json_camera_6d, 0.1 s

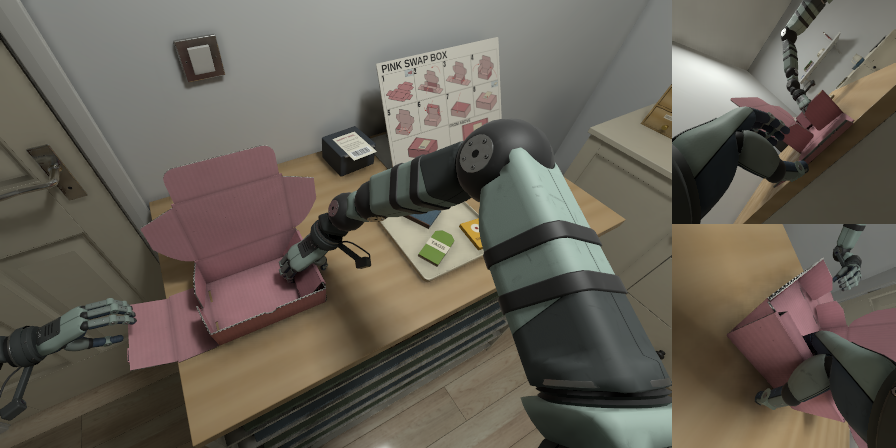R -62 107 727, 1 49 87, -93 33 -18, 62, tips 13 3 105, 15 79 105, 3 77 105, -10 80 102. L -390 192 603, 65 19 74, -60 73 34, 44, tips 13 -11 104, 17 -68 105, 4 -68 105, -10 -68 102. Base. Head -14 49. Camera 636, 0 -66 -75
{"right": {"position": [-0.062, 0.107, 0.727], "rotation": [0.378, 0.805, -0.457, -0.926, 0.332, -0.179], "gripper": 0.062, "thumb": [0.013, 0.003, 0.105], "index": [0.015, 0.079, 0.105], "middle": [0.003, 0.077, 0.105], "ring": [-0.010, 0.080, 0.102]}, "left": {"position": [-0.390, 0.192, 0.603], "rotation": [0.472, 0.657, -0.587, -0.596, 0.729, 0.337], "gripper": 0.044, "thumb": [0.013, -0.011, 0.104], "index": [0.017, -0.068, 0.105], "middle": [0.004, -0.068, 0.105], "ring": [-0.010, -0.068, 0.102]}, "base": [0.000, 0.000, 0.000], "head": [-0.250, 0.850]}

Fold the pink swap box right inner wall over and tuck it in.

{"right": {"position": [-0.064, 0.111, 0.729], "rotation": [0.380, 0.802, -0.461, -0.925, 0.339, -0.173], "gripper": 0.030, "thumb": [0.014, 0.031, 0.103], "index": [0.017, 0.060, 0.106], "middle": [0.003, 0.069, 0.105], "ring": [-0.010, 0.075, 0.102]}, "left": {"position": [-0.390, 0.180, 0.591], "rotation": [0.473, 0.659, -0.585, -0.614, 0.722, 0.318], "gripper": 0.034, "thumb": [0.013, -0.017, 0.104], "index": [0.017, -0.063, 0.105], "middle": [0.004, -0.063, 0.105], "ring": [-0.010, -0.063, 0.102]}, "base": [0.000, 0.000, 0.000], "head": [-0.249, 0.850]}
